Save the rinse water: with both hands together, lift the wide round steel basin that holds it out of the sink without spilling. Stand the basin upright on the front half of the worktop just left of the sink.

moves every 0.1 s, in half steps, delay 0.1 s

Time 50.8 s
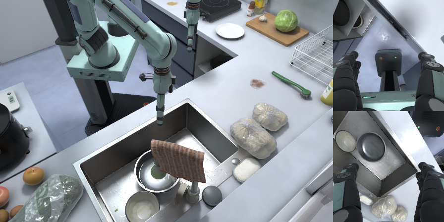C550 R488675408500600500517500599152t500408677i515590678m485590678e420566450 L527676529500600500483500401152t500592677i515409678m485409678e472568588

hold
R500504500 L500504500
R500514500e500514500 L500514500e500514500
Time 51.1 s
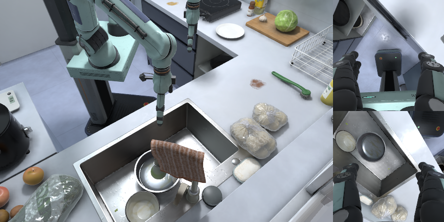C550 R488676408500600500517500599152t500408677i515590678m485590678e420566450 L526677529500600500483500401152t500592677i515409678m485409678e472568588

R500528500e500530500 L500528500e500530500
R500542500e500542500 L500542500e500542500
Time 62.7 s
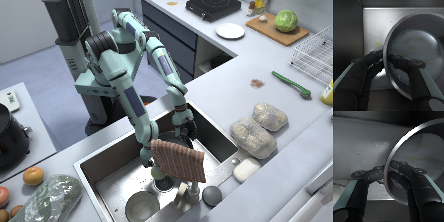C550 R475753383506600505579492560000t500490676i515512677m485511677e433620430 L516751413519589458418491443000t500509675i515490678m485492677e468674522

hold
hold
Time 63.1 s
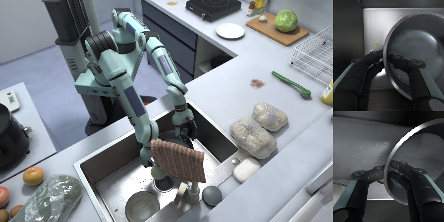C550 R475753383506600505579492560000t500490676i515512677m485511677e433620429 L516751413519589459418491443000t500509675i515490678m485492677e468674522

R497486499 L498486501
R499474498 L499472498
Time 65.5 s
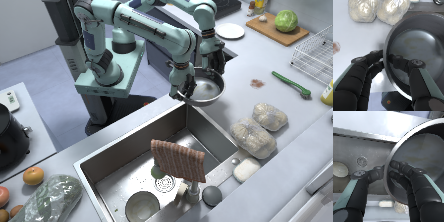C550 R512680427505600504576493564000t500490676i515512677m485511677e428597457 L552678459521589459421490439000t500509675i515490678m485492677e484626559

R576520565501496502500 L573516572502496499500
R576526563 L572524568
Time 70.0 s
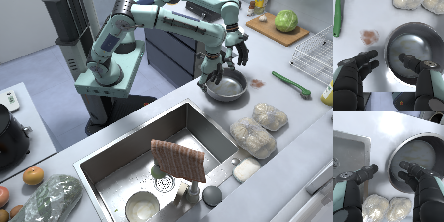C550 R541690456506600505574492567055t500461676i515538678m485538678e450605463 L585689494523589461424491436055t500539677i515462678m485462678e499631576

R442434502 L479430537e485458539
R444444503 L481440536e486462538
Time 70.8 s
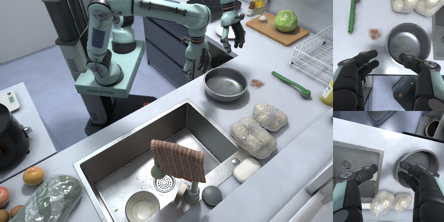C550 R526675457506600505574492567055t500461676i515538678m485538678e434597463 L579673504523589461424491436055t500539677i515462678m485462678e494620586

hold
hold
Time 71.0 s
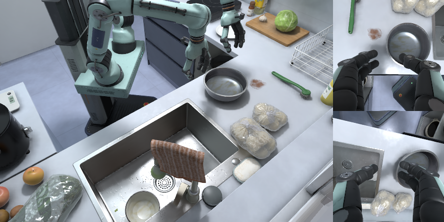C550 R526675457506600505574493567055t500461676i515538678m485538678e434597463 L579673504523589461424491436055t500539677i515462678m485462678e494620586

hold
hold
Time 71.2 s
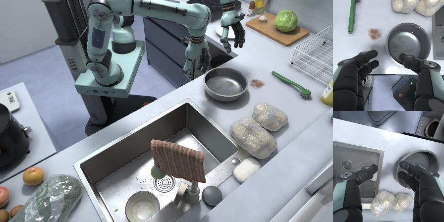C550 R526675457505600505574493567055t500461676i515538678m485538678e434597463 L579673504523589461424491436055t500539677i515462678m485462678e494620586

hold
hold
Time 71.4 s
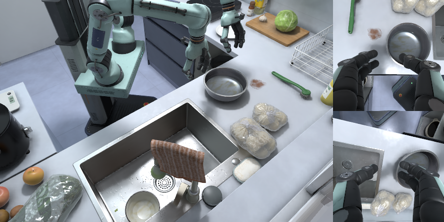C550 R526675457505600505574493567055t500461676i515538678m485538678e434597463 L579673504523589461424491436055t500539677i515462678m485462678e494620586

hold
hold
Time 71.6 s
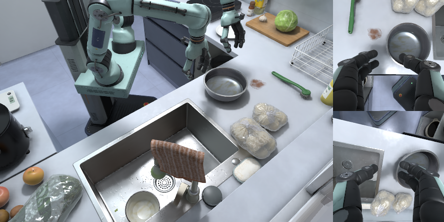C550 R526675457505600505574493567055t500461676i515538678m485538678e434597463 L579673504523589461424491436055t500539677i515462678m485462678e494620586

done
